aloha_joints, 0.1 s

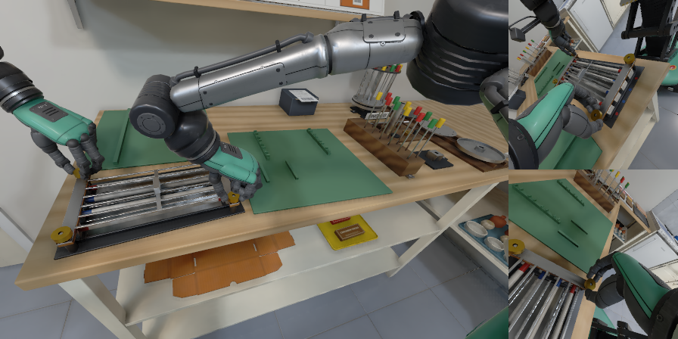R joints 138 22 -122 103 105 -103 163, 484 -137 874, 1 -1 -100, -7 -100 1, 19, tips 14 28 124, 24 62 125, 6 62 125, -10 42 56, -22 42 51. L joints 106 17 -84 31 122 -102 -101, 634 143 873, 0 -1 -100, 50 87 -1, 19, tips 16 -27 124, 23 -60 125, 6 -62 125, -10 -42 57, -22 -42 51. Torso joints 139. Base. Head -22 25. Camera 204 -35 1184, 69 -35 -63, -37 -92 10
[1.854, 0.298, -1.474, 0.549, 2.131, -1.784, -1.756, 0.20, 0.016, -0.027, 0.124, 0.023, -0.060, 0.125, 0.006, -0.062, 0.125, -0.010, -0.042, 0.057, -0.022, -0.042, 0.051, 2.403, 0.377, -2.122, 1.796, 1.838, -1.805, 2.841, 0.20, 0.014, 0.028, 0.124, 0.024, 0.062, 0.125, 0.006, 0.062, 0.125, -0.010, 0.042, 0.056, -0.022, 0.042, 0.051, 0.139, 0.000, 0.000, 0.000, -0.392, 0.436]

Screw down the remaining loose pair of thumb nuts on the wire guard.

[1.849, 0.371, -1.465, 0.675, 2.128, -1.704, -1.624, 0.22, 0.016, -0.025, 0.124, 0.023, -0.062, 0.125, 0.006, -0.064, 0.125, -0.010, -0.042, 0.057, -0.022, -0.042, 0.051, 2.412, 0.392, -2.115, 1.831, 1.795, -1.790, 2.770, 0.22, 0.014, 0.026, 0.124, 0.024, 0.064, 0.125, 0.006, 0.063, 0.125, -0.010, 0.043, 0.056, -0.021, 0.041, 0.052, 0.139, 0.000, 0.000, 0.000, -0.389, 0.435]
